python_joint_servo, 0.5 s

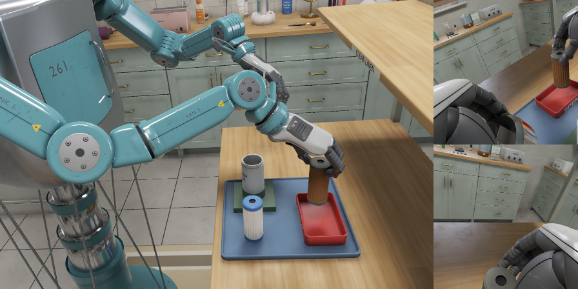R joints 51 0 -45 67 5 -67 79, 633 -6 970, 19 40 -90, 90 -44 0, 34, tips 15 23 124, 21 72 125, 4 72 125. L joints 26 38 -23 111 44 -69 39, 493 190 991, -1 -40 -92, -100 4 0, 50, tips 15 -14 124, 21 -78 125, 3 -79 125. Torso joints 395. Base. Camera 621 -611 1378, -26 82 -51, 96 26 -9
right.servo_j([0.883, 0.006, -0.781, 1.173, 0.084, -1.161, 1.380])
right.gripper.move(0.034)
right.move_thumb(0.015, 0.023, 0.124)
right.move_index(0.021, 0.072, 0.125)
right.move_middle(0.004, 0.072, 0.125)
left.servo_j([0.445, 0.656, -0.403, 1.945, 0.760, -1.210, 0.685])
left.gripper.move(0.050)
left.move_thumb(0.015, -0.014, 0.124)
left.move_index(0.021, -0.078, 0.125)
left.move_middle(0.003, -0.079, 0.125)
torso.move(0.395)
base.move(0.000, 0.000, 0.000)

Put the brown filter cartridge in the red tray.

right.servo_j([0.871, -0.014, -0.781, 1.058, 0.059, -1.056, 1.393])
right.gripper.move(0.019)
right.move_thumb(0.017, 0.042, 0.119)
right.move_index(0.020, 0.059, 0.122)
right.move_middle(0.004, 0.067, 0.124)
left.servo_j([0.446, 0.657, -0.402, 1.946, 0.761, -1.211, 0.686])
left.gripper.move(0.035)
left.move_thumb(0.017, -0.044, 0.118)
left.move_index(0.020, -0.059, 0.122)
left.move_middle(0.005, -0.067, 0.123)
